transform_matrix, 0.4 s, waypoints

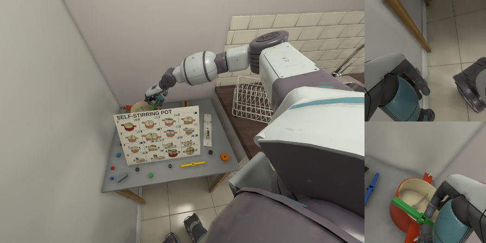R 728 -266 926, 3 2 -100, 76 65 3, 5, tips 24 38 133, 27 73 135, 9 56 79. L 78 221 561, -45 -1 -89, -89 0 45, 30, tips 21 -33 153, 30 -83 154, 6 -83 155. Base. Head -36 51. Camera 103 -45 1533, 51 -37 -78, -59 -81 0
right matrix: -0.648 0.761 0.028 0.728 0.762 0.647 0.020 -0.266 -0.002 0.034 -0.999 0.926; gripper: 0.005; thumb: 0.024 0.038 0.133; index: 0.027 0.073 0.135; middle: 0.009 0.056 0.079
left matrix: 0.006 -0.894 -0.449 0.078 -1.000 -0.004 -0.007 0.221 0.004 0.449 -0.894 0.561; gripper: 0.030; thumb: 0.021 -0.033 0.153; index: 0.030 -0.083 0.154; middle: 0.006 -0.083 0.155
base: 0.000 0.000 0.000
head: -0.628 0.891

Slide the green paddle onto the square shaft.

right matrix: -0.201 0.979 0.035 0.772 0.980 0.201 0.006 -0.224 -0.001 0.036 -0.999 0.941; gripper: 0.000; thumb: 0.025 0.045 0.130; index: 0.028 0.067 0.132
left matrix: 0.006 -0.894 -0.449 0.078 -1.000 -0.003 -0.007 0.221 0.005 0.449 -0.894 0.561; index: 0.030 -0.084 0.155
